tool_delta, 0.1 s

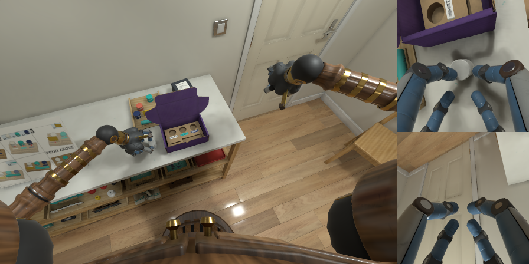R 351 561 603, 12 77 63, -59 -45 66, 30, tips 0 -25 179, 24 0 179, 0 24 179, -24 0 179. L -289 866 450, 27 90 33, 77 0 -64, 54, tips 0 37 179, 28 1 176, 0 -37 179, -37 0 179. Base. Camera 919, 0 85 52, 100 0 0

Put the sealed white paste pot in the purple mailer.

R500500499500500500499t500500500i500500500m500500500r500500500 L511502497500497500500i508499502m500500500r500500500 B500500500
